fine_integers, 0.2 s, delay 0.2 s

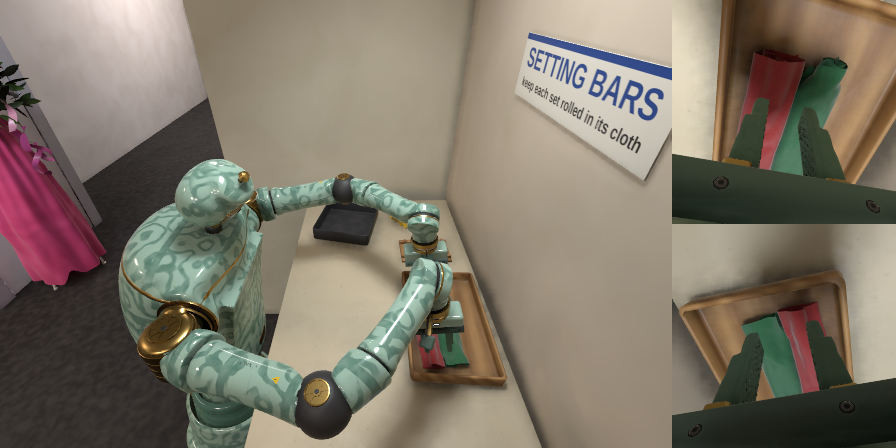R 625 -138 119, 19 1 -98, -98 6 -19, 38. L 641 98 94, 13 -1 -99, 99 -4 13, 27. Base. Camera 457 -608 786, -8 82 -57, 100 5 -5
62516,-13841,11921,-20506,21775,-1918,3806,64130,9820,9422,21950,21085,1298,2703,0,0,0

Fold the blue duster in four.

61422,-22414,13901,-20130,21634,-2348,4106,64150,9889,9390,21942,21093,1299,2703,14,15,2
